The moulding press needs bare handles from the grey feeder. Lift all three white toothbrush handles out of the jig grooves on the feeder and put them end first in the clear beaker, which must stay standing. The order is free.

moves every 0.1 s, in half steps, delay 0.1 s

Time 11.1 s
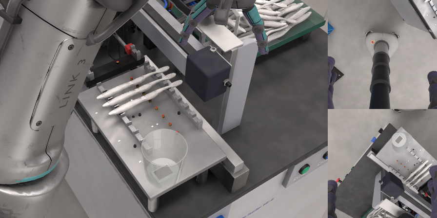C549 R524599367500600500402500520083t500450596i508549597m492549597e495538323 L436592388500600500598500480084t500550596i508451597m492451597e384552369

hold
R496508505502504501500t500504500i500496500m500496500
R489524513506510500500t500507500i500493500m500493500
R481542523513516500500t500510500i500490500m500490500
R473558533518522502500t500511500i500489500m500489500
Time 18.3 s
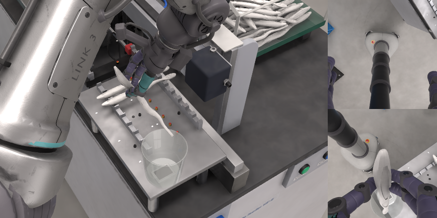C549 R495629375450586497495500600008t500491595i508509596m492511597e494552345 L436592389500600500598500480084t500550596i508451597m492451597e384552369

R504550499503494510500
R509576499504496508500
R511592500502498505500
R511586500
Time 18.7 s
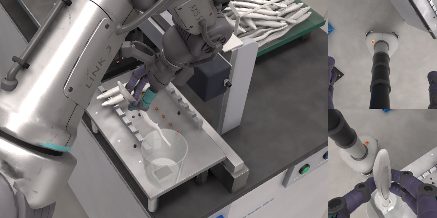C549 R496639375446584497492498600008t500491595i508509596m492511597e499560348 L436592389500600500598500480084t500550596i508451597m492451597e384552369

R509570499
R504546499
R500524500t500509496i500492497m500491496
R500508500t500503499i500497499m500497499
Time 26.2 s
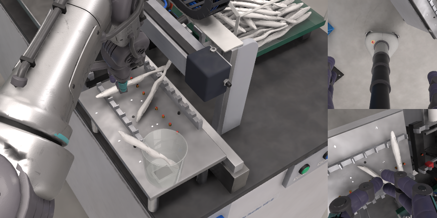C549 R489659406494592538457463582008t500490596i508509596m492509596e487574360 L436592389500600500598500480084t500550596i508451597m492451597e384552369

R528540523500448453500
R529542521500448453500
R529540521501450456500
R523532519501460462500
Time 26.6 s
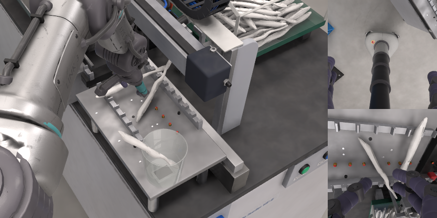C549 R494667410510592538423482562019t500484596i508515596m492515597e481582362 L436592389500600500598500480084t500550596i508451597m492451597e384552369

R517524512501470473500
R507512505501484485500
hold
R500500500
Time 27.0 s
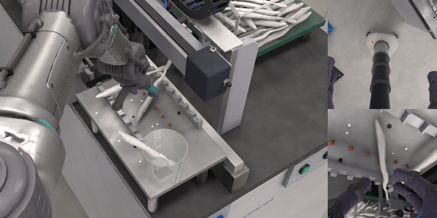C549 R498672413519589542409500542020t500484596i508516596m492515597e478590363 L436592389500600500598500480084t500550596i508451597m492451597e384552369

R500500500500500500500
hold
R502502501
R504518506
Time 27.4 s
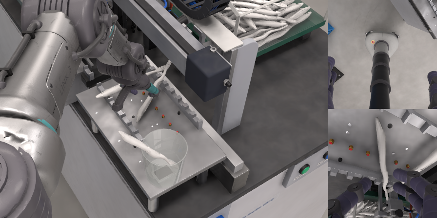C549 R498673413519589542409500542020t500484596i508516596m492515597e478591363 L436592389500600500598500480084t500550596i508451597m492451597e384552369

R505538510
R504550512
R505550510
R502536507
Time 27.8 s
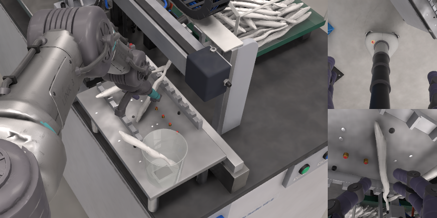C549 R499679415519589542409500542020t500484596i508516596m492515597e478600362 L436592389500600500598500480084t500550596i508451597m492451597e384552369

R501520503
R500508500
hold
hold
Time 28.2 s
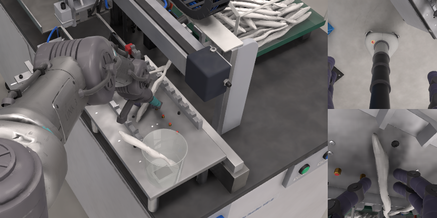C549 R499685416519589542409500542020t500484596i508516596m492515597e479608360 L436592389500600500598500480084t500550596i508451597m492451597e384552369

Rt500502500i500499500m500498500
Rt500506500i500496500m500495500
hold
Rt500506500i500496500m500495500
Rt500506500i500496500m500494500
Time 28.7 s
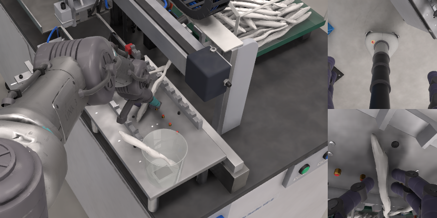C549 R499685416519589542409500542012t500489596i508513596m492511597e479608360 L436592389500600500598500480084t500550596i508451597m492451597e384552369

Rt500502500i500496501m500498500
Rt500500499i500496500m500499499
Rt500505498i500499499m500496498
Rt500511496i500496498m500492497
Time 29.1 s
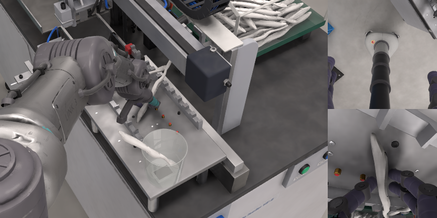C549 R499685416519589542409500542010t500489597i508510597m492511597e479608360 L436592389500600500598500480084t500550596i508451597m492451597e384552369

Rt500516493i500493496m500489496
Rt500516492i500490495m500487495
Rt500514493i500489496m500486495
Ri500489496
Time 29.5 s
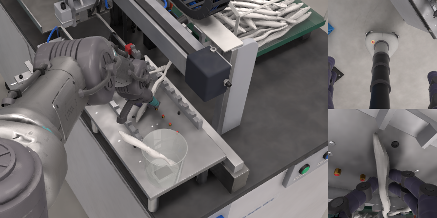C549 R499685416519589542409500542007t500492596i508510596m492510597e479608360 L436592389500600500598500480084t500550596i508451597m492451597e384552369

hold
Rm500486494
R500498500
R500486500
R497472497
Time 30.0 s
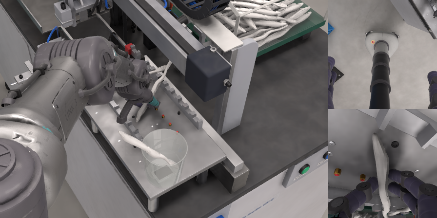C549 R499685416519589542409500542007t500492596i508510596m492510597e479606361 L436592389500600500598500480084t500550596i508451597m492451597e384552369

R488448485494496500500
R476426470485492499500
R472416458477486500500
R474416453468482499500
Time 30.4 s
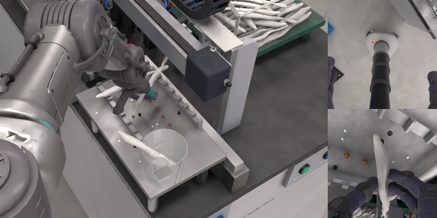C549 R496672412518591536408503538007t500492596i508510597m492510597e476586363 L436592389500600500598500480084t500550596i508451597m492451597e384552369

R484422454458476500500
R498428459449472501500e494448492
R507434462442468501500
R510436465441466500500
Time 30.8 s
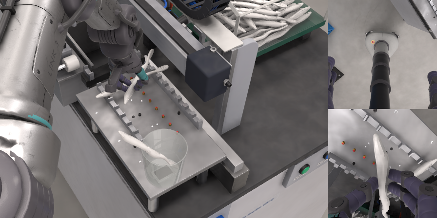C549 R494658403514598513403511521007t500492596i508510597m492510597e475575362 L436592389500600500598500480084t500550596i508451597m492451597e384552369

R513436464441468500500
R511438464439468500500
R511440464439466500500
R513442462439466500500
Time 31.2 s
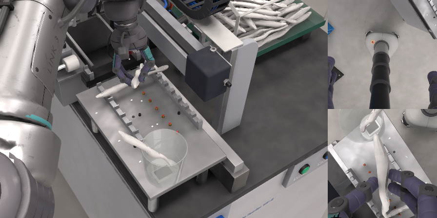C549 R496643394517593468402513487007t500492596i508510597m492510597e476574362 L436592389500600500598500480084t500550596i508451597m492451597e384552369

R522450455439466500500
R531460447441466500500
R546472442441468500500
R556482437441468498500
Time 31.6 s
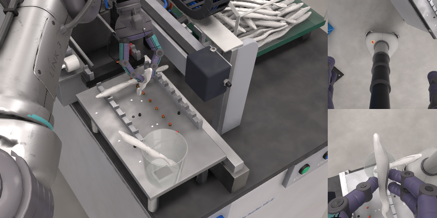C549 R502632384529572437409501459007t500492596i508510597m492510597e477578362 L436592389500600500598500480084t500550596i508451597m492451597e384552369

R552490444451474500500
R538494458464480500500
R521498478481488500500
hold
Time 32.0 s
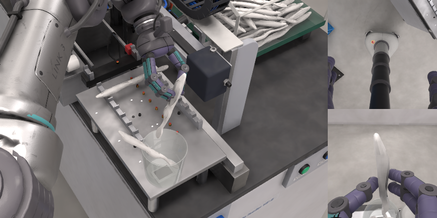C549 R512630373542549423418485445007t500492596i508510597m492510597e478578362 L436592389500600500598500480084t500550596i508451597m492451597e384552369

hold
hold
R499514497492498497500
R497532497485496495500
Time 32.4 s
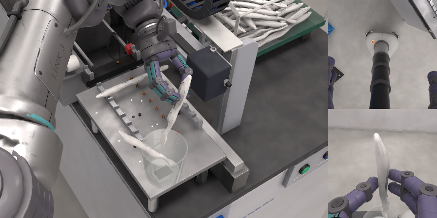C549 R512631373544546423418484445007t500492596i508510597m492510597e477580363 L436592389500600500598500480084t500550596i508451597m492451597e384552369

R495558496485496495500i500489495
R494580498491498497500
R494582498
R494570498
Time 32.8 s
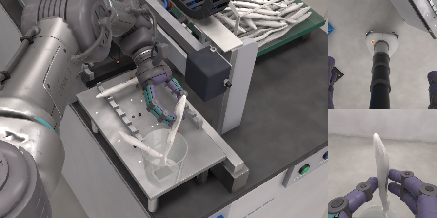C549 R511646372546539420419482445007t500492596i508510596m492510597e479598363 L436592389500600500598500480084t500550596i508451597m492451597e384552369

R496546499499498502500
R498524499t500510496i500491497m500490496
R500510500500500500500t500504499i500497499m500496499
R500502500t500499500i500501500m500501500
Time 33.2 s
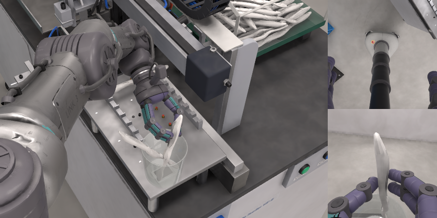C549 R511653372546539420419481444008t500491597i508510597m492510597e480607360 L436592389500600500598500480084t500550596i508451597m492451597e384552369

hold
Rt500500499i500501500m500501500
Rt500500499i500501500m500501500
Rt500497500i500503500m500503500
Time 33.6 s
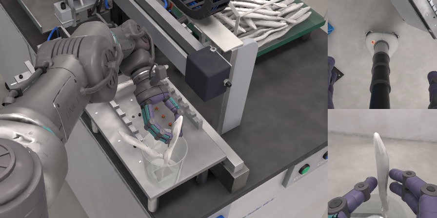C549 R511653372546539420419482444011t500490596i508512597m492512598e480607360 L436592389500600500598500480084t500550596i508451597m492451597e384552369

Rt500492500i500506500m500506500
Rt500491500i500508500m500507499
Ri500506500
Ri500503500
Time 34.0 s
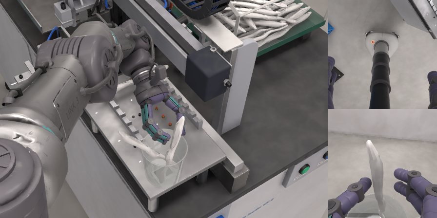C549 R511653372546539420419482444025t500482596i508519597m492518597e480607360 L436592389500600500598500480084t500550596i508451597m492451597e384552369

hold
Ri500499500
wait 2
R494488511513500507500
R486478523525502513500
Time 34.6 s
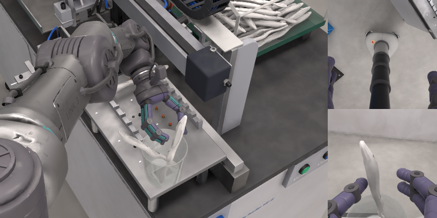C549 R511653372546539421419482444027t500480596i508519597m492519597e479604361 L436592389500600500598500480084t500550596i508451597m492451597e384552369

R475474534535512515500
R468480542545524512500
R464488547549536507500
R464496549548546502500t500502500i500498500m500498500
